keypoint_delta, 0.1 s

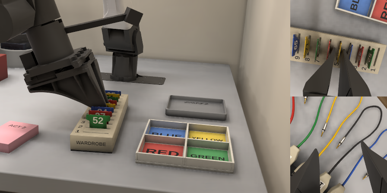R -690 130 739, 15 81 -56, -67 -34 -67, 75. L -58 194 573, 35 94 1, -7 4 -100, 13. Camera 984, 1 30 95, 100 -4 0

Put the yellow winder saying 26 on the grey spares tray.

L500501499500500500500500500
